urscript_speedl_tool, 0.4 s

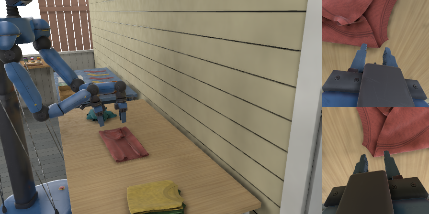R -398 681 1687, 12 99 6, 38 1 -93, 40. L -267 682 1741, 0 100 0, -38 0 93, 40. Base. Camera 753, -1 33 95, 100 3 0

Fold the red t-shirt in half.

speedl(in_tool([-0.005, 0.004, 0.026, -0.02, -0.02, 0.00]), a=5) # right
rq_move(147) # right
speedl(in_tool([0.000, -0.001, 0.026, 0.02, 0.00, 0.00]), a=5) # left
rq_move(146) # left
set_base([0.000, 0.000, 0.000])
